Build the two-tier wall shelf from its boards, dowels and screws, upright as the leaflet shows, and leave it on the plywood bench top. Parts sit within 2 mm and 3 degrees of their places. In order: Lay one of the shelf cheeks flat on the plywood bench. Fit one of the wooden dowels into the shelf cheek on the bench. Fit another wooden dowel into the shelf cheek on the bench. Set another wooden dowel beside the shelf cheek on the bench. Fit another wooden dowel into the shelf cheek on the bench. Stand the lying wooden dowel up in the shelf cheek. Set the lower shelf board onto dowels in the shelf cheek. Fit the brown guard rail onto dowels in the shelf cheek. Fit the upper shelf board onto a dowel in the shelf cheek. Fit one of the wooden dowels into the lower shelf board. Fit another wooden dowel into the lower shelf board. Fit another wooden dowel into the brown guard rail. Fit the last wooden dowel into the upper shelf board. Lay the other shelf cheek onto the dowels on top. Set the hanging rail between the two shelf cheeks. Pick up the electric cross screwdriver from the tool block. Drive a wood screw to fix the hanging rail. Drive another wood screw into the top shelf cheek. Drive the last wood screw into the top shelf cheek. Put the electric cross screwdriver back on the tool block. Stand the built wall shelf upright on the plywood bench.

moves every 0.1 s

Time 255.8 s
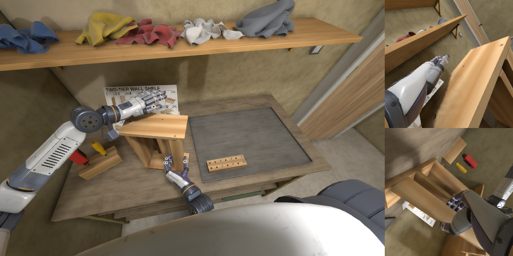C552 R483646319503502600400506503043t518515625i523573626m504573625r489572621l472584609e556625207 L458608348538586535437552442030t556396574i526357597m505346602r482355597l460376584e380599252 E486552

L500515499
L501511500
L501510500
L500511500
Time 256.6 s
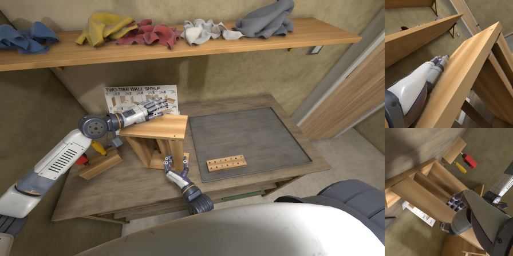C552 R483646319503502600400506503043t518515625i523573626m504573625r489572621l472584609e556625208 L457616349537586534436551442030t555396574i526357597m505346602r482355597l460376584e381601251 E486552

L501529500
L502544500
L502556500
L498503505499500500500
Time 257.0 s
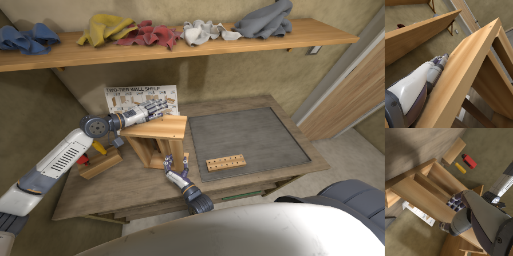C552 R483646320503502600400506503043t518515625i523573626m504573625r489572621l472584609e555625210 L455618351533588536433548443028t555395572i526357597m505346602r482355597l460376584e381601254 E486552

R497501507
L501503509504500493500t502503503
Lt500501501
hold
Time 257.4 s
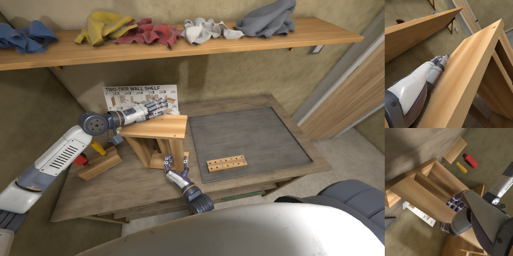C552 R483645318503502600400506503043t517515625i523573626m504572625r489572621l472584609e556625206 L456617349534588531435547440029t555396574i526357597m505346602r482355597l460376584e382600252 E486552

Lt499500501
Lt502501501
hold
hold
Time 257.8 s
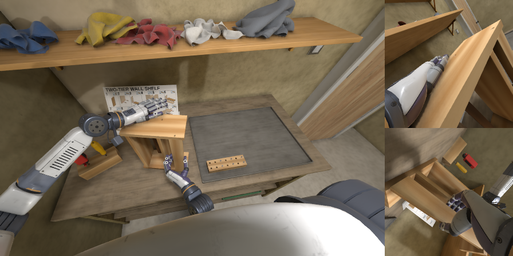C552 R483646319503502600400506503043t517515625i523573626m504572625r489572621l472584609e556625207 L456617349535588533435548441030t555396575i526357597m505346602r482355597l460376584e381601251 E486552

R499500500501499500500
R499500501501498500500
R499500502502497500500
R499500503 Lt502501500
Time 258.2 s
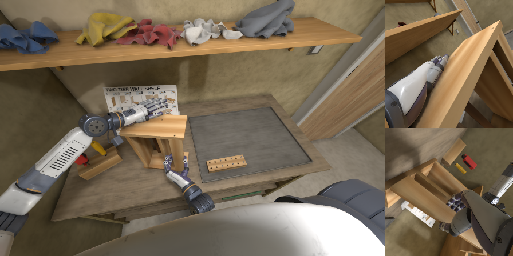C552 R483646319500501600400507500043t517515625i523573626m504572625r489572621l472584609e558626209 L456617350535588533435548441030t555396575i526357597m505346602r482355597l460376584e381601252 E486552

hold
R499500502501499500500
hold
hold
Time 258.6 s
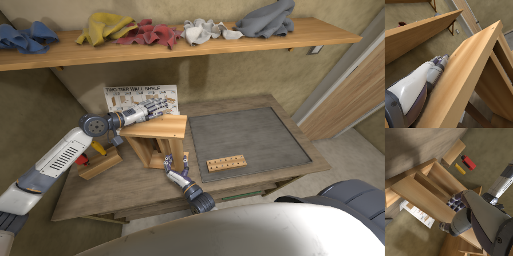C552 R483646319499499600400507499043t517515625i523573626m504572625r489572621l472584609e560627211 L456617350535588533435548441030t555396575i526357597m505346602r482355597l460376584e381601252 E486552

L499483499t501500500
L499463498
L499447499
L499448499
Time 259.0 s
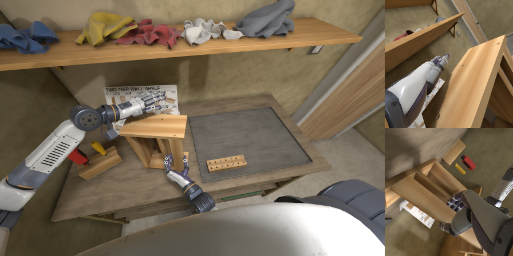C552 R483646319499499600400507499043t517515625i523573626m504572625r489572621l472584609e560627210 L456605349535588533435548441030t556396575i526357597m505346602r482355597l460376584e380597254 E486552

L499447499
L500452499
L500469500
L500487500
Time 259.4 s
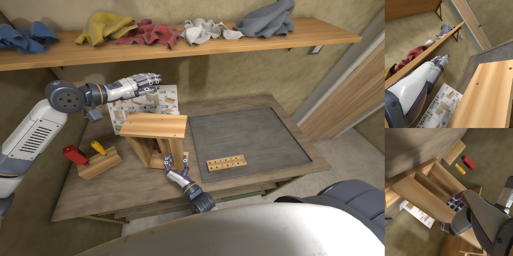C552 R483646319499499600400507499043t518515625i523573626m504572625r489572621l472584609e560627211 L456587349535588534435548441030t556396574i526357597m505346602r482355597l460376584e378589260 E486552

L500499500
hold
hold
hold
R500500501501500500500
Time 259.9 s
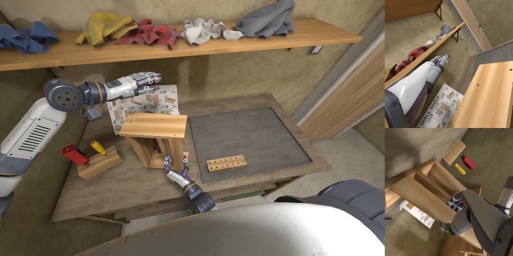C552 R483646319499499600400507499043t518515625i523573626m504572625r489572621l472584609e560627211 L456586349535588533435548441030t556396575i526357597m505346602r482355597l460376584e378589260 E486552

R500500501502500500500
hold
hold
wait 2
Lt503502501i500501502m500501501
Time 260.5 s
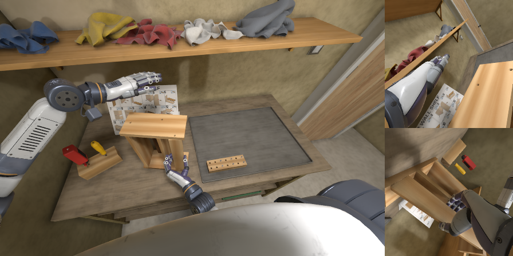C552 R483646320499498600400507499043t518515625i523573626m504572625r489572621l472584609e560627211 L456586349535588533435548441030t556396575i526357597m505346602r482355597l460376584e378589260 E486552

Lt518519511i499509510m500507506r501502502l500501501
Lt521547530i497522520m499518515r502511511l502504504
Lt500575543i496530522m499534520r503520516l505507508
Lt456589539i496528516m500535516r504526518l508513513
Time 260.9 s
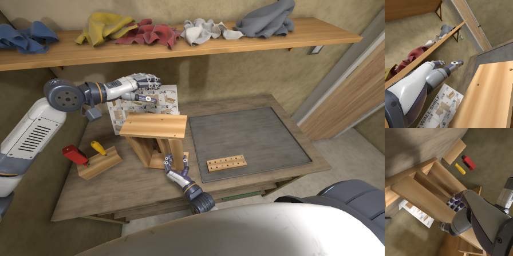C552 R483646320499498600400507499043t518515625i523573626m504572625r489572621l472584609e560627211 L456586349535588533435548441053t577440603i524377616m504366617r484366608l463380589e378589260 E486552

Lt441571521i498517509r503522512l509516514
Lt458543503i499507503m500514502r502518508l506511509
hold
Lt492506498l502501501
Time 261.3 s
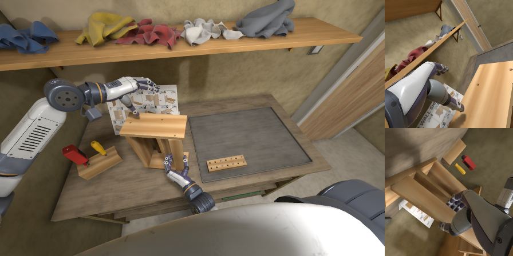C552 R483646320499498600400507499043t518515625i523573626m504572625r489572621l472584609e560627211 L456586349535588533435548441096t521511624i521394624m504393625r487391621l471395602e378589260 E486552

hold
hold
hold
Rt501534490i498481495m500491497r500496499 L496498495502498497500t499488501i500516501m500513500r500512500l500509505
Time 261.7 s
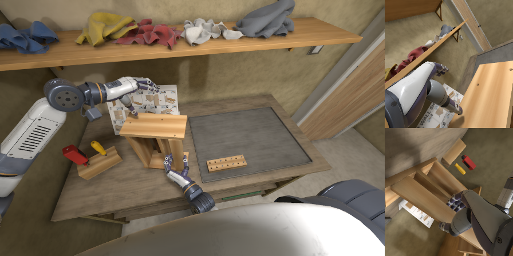C552 R483646320499498600400507499043t518515625i523573626m504572625r489572621l472584609e560627211 L456586349535588533435548441096t516512623i521394624m504394625r487393622l472395602e378589260 E486552

Rt500501500i500499500m500499500r500499500 L492497490504496494500
Rt500498500i500502500m500502500r500502500l500502500 L487495483506493490500t500488500m500512500r500511500l500509504
Rt500497500i500504500m500504500r500504500l501502500 L484494479508491487500t500483501i500506501m500504500r500506500l500505502
R500500500t499492499i500510500m500510500r500510500l500510498 L482494478509490485500t500497500i500500501m500503500
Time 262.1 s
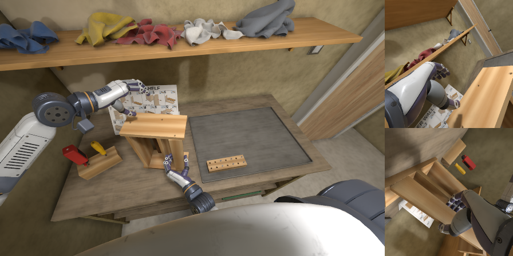C552 R483646320499498600400507499049t518511624i523576626m504575625r489574622l472586609e560627211 L452584343542579544448561440072t515496624i521411625m504408625r487407622l472406607e374592247 E486552

Rt498491499i499513500m500513500r500512500l500510498 L482495478509491485500i500499500l500502501
Rt498496500i499507500m500507500r499509500l500504499 L483497480509491485500r500501500
Rt498502501r499504500l500497501 L483500481508491484500l500501500
Ri499498500l500495502 L483502482508492484500
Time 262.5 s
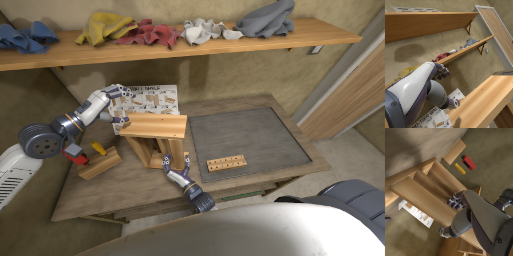C552 R483646320499498600400507499065t516505624i522586626m504585625r488585622l473591608e560627211 L445582335551562559471578444072t515497624i521410625m504409625r487409622l472408608e371594226 E486552

R500500498t499504500l499499500 L483503482507492484500l500499500
R501500489 L483504482507491484500
R505500479 L483506483507491484500
R519498476500499501500 L483509483507492483500
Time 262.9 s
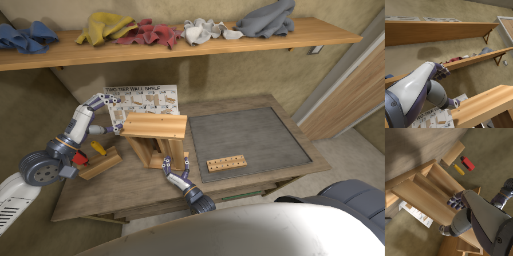C552 R484646316499498600400507499061t515509624i521585626m504585626r488585622l473587610e562625208 L438583328555543572497587451072t515497624i521410625m504410625r487409622l472407608e373596210 E486552

R535495480499498502500l499502499e546486493 L484510484506492483500
R547492491499496503500e560486504 L485512486505492483500
R553492501498496504500e564484512 L485514488505492483500
R550494511493495504500l500503499 L484516489505493483500
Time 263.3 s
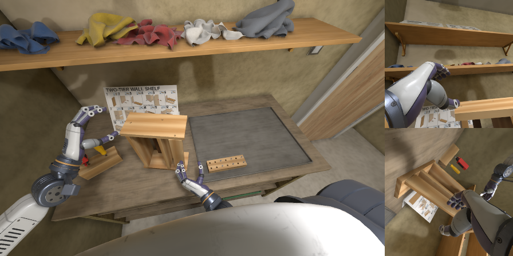C552 R501643311494500600400503494061t515509624i521585626m504585626r488585622l473586610e584619208 L431587322555523581524588459072t515497624i521410625m504410625r487409622l472407608e375595200 E486552

R543498519489494503500l500503499 L483518489504493482500
R529503525485494502500l499504499 L483519489503492481500
R516507527483495501500l499503499 L483520489503492482500
R509506528481495500500l499503499 L484521490503492482500e516515490
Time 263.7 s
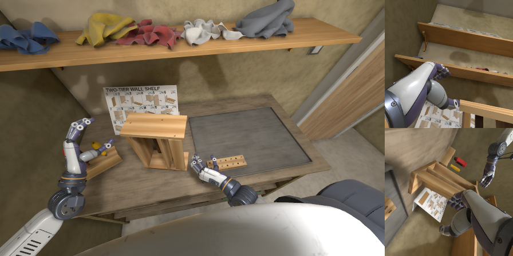C552 R514645320485519597401497485061t515509624i521585626m504585626r488585622l472588610e603616223 L423593317549504587550581468072t515497624i521410625m504410625r487409622l472407608e381601194 E486552

R507503527481495500500l500502499 L484522491502492482500e516515491
R506500528481495500500l500499500 L484524491501492482500e520518490
R506498527481495499500 L484524492501492482500e521518490
R504494527481495499500 L484525492501491483500
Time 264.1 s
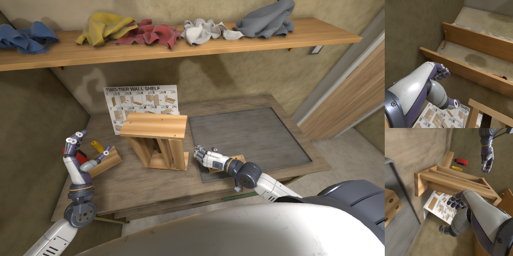C552 R516646331479545587402493479061t515509624i521585626m504585626r488585622l472588609e611614242 L416602313538491592572565477072t515497624i521410625m504410625r487409622l472407608e389607190 E486552

R503492526481496499500 L484525493500490483500
R503489526481496499500e509487551 L483527493499490483500
R503486525481496498500e506486548 L483527493499490483500
R503483524482496498500 L483527494498489484500
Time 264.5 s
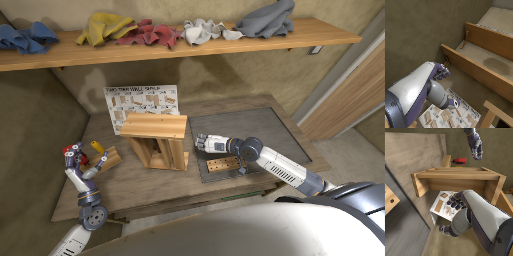C552 R517643341475567570403489476061t515509624i521585626m504585626r488585622l472588609e615609264 L409613310521483596588546489072t515497624i521410625m504410625r487409622l472407608e398614187 E486552

R503482524481497499500 L483527495498488484500
R503480522481497499500 L483526495497487485500
R504478521481496499500 L483525495497487486500
R505477520481496499500 L483524496497486487500
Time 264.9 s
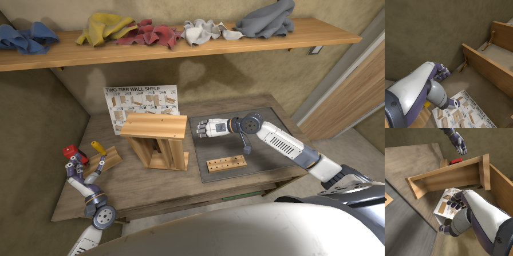C552 R519635349474584548404485475061t515509624i521585626m504585626r488585622l472588609e614604281 L401624308500484599597525504072t515497624i521410625m504410625r487409622l472407608e409620186 E486552

R506476520481497500500 L483523496497485488500
R507476518481497500500 L483521497497484489500e526515507
R509476517480496500500 L484520497496483489500e526515510
R511477515481496501500 L484517497497482491500
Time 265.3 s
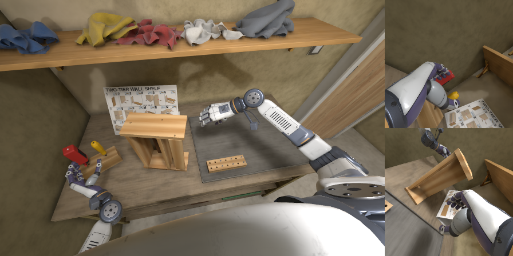C552 R522626356472593522406478475061t515509624i521585626m504585626r488585622l472588609e608601294 L393633307476490597596509525072t515497624i521410625m504410625r487409622l472407608e420626189 E486552

R513476514481496501500 L484516497497482492500
R516477512481496501500 L484514498498482493500
R518478511481496502500 L483512500498481494500
R520480509481495502500 L480510507498483496500e512511531
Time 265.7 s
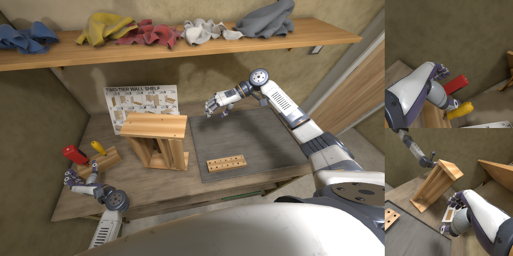C552 R528616360469595494408469477061t515509624i521585626m504585626r488585622l472588609e603596304 L385639305451497587587501549072t515497624i521410625m504410625r487409622l472407608e431632197 E486552

R521482508482495502500 L478507515498487497500e500508534
R517485506486496502500 L478504520499493498500e494506531
R513489504490497502500 L482501521e494504525
R507494502494498501500 L490499513e495502514
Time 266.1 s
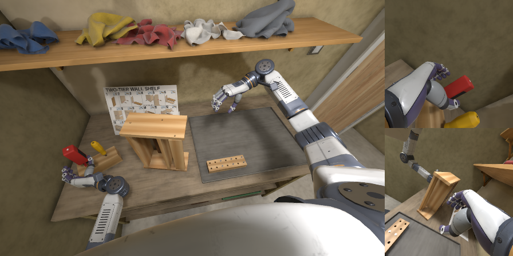C552 R535609362467591473410461479061t515509624i521585626m504585626r488585622l472588609e599592309 L376642312440500580580500560072t515497624i521410625m504410625r487409622l472407608e430634209 E486552

hold
hold
L500500499
hold
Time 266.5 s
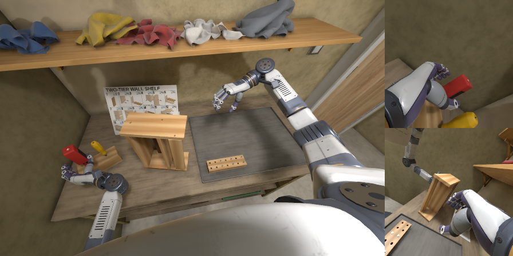C552 R536609362467590471411461479061t515509624i521585626m504585626r488585622l472588609e598592311 L375641313440500580580499560072t515497624i521410625m504410625r487409622l472407608e430635211 E486552

hold
L498500504500499500500
L495499508
L491498512
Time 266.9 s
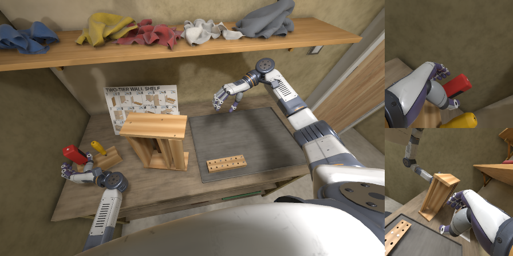C552 R536609362467590471410461479061t515509624i521585626m504585626r488585622l472588609e598592311 L373641316440500580580499560072t515497624i521410625m504410625r487409622l472407608e429635213 E486552

L488498516
L487498518499499500500
L487499517
L489500515500500500500
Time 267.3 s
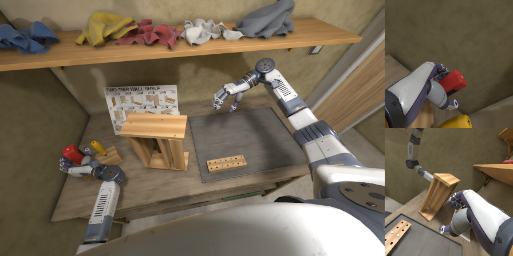C552 R536609362467590471410461479061t515509624i521585626m504585626r488585622l472588609e599592311 L368641322439500579579500561072t515497624i521410625m504410625r487409622l472407608e428635220 E486552

L490500512
L492500510
L493500509
L494500509
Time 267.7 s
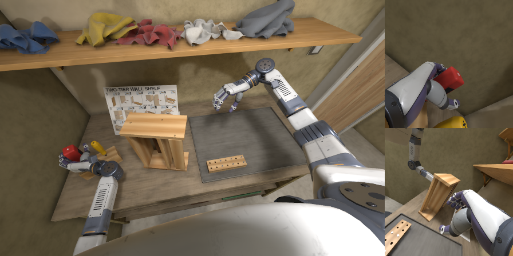C552 R536609362467590471410461479061t515509624i521585626m504585626r488585622l472588609e599592311 L365641327439500579579500561072t515497624i521410625m504410625r487409622l472407608e426635225 E486552

L494500508
L496500505
hold
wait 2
Lt500494500i500505500m500505500r500504500l500504501
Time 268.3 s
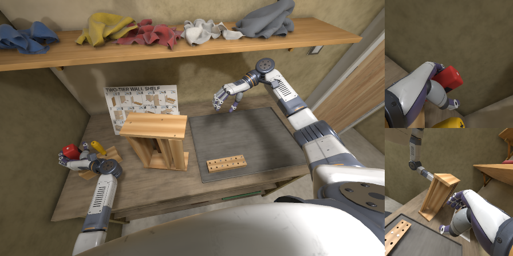C552 R536609362467590471410461479061t515509624i521585626m504585626r488585622l472588609e599592311 L363641328439500580580500561072t515497624i521410625m504410625r487409622l472407608e425634227 E486552

L500500501
Lt500494500i500505500m500505500r500505500l500507501
Lt500495500i500505500m500505500r500505500l500506500
Lt500495500i500505500m500505500r500505500l500505500
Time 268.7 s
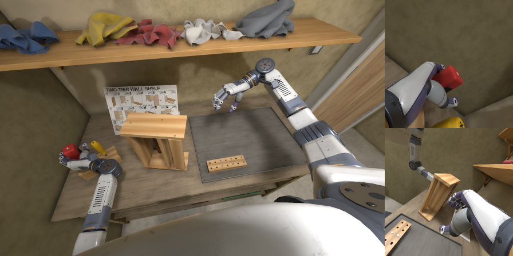C552 R536609362467590471410461479061t515509624i521585626m504585626r488585622l472588609e599592311 L363641329439500580580500561059t515490624i521416625m504416625r488415622l472415609e425634227 E486552

Lt500496500i500505500m500505500r500505500l500504500
Lt500496500i500505500m500505500r500505500l500505500
Lt500496500i500505500m500505500r500505500l500505500
Lt500496500i500505500m500505500r500505500l500505500
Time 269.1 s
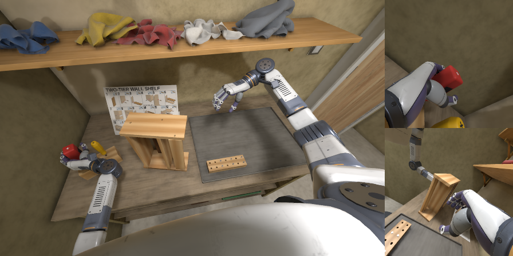C552 R536609362467590471410461479061t515509624i521585626m504585626r488585622l472588609e599592311 L363641329439500580580500561048t515485624i521422625m504422625r488421622l472421609e425634227 E486552

Lt500496500i500505500m500505500r500505500l500505500
Lt500496500i500505500m500505500r500505500l500505500
Lt500496500i500505500m500505500r500505500l500499500
Lt500496500i500505500m500505500r500506500
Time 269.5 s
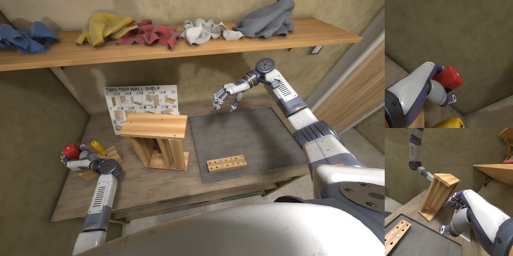C552 R536609362467590471410461479061t515509624i521585626m504585626r488585622l472588609e599592311 L363641329439500580580500561037t515480624i521429625m504429625r488427622l472426609e425634227 E486552

Lt500496500i500505500m500505500r500506500l500498500
Lt500496500i500505500m500505500r500506500
Lt500496500i500505500m500505500r500506500
Lt500496500i500505500m500505500r500506500
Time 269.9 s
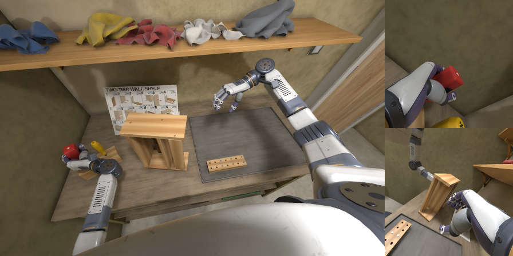C552 R536609362467590471410461479061t515509624i521585626m504585626r488585622l472588609e598592311 L363641329439500580580500561026t515476624i521434626m504435625r488435622l472424609e425634227 E486552

Lt500496500i500499500m500505500r500506500
Lt500496500i500499500m500505500r500506500
Lt500501500m500505500r500501500
Lm500505500
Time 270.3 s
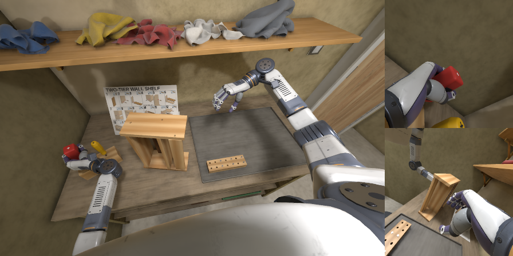C552 R536609362467590471410461479061t515509624i521585626m504585626r488585622l472588609e599592311 L363641329439500580580500561021t515473625i521434626m504441625r487439623l472424609e425634227 E486552

Lm500505500r500501499
Lt500499500i500502500m499500500r500502499
Lt502476493i499513496m500505497r500504498l500501500
Lt505456479i499524490m501511493r501506498l500503500
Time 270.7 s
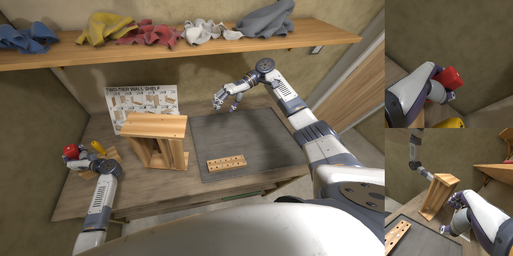C552 R536609362467590471410461479061t515509624i521585626m504585626r488585622l472588609e599592311 L363641329439500580580500561017t516472624i521437625m504444625r487439622l472424609e425634227 E486552

Lt508447465i499531484m501517490r501509497l500504500
Lt507451469i499529486r501510496l501504500
L500499500t506455471m499514493l501505500
L500498500t505456472i499527488
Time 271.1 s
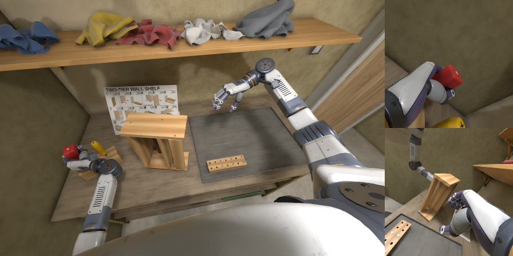C552 R536609362467590471410461479061t515509624i521585626m504585626r488585622l472588609e599592311 L364641329439500580580500561008t517466621i521440623m508446623r488441621l473426609e425634227 E486552

Lr501508497
L501495500
L501491500
L501486500e497499499
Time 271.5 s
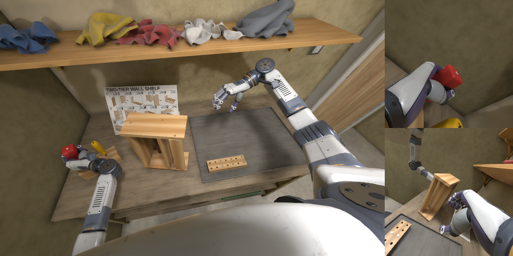C552 R536609362467590471410461479061t515509624i521585626m504585626r488585622l472588609e599592311 L364639328439500580580500561008t517466621i521440623m508447623r488441620l472427609e425634226 E486552

L500480500e496499499
L500476501e497499500
L500476500
L501476500i499526489l502504500
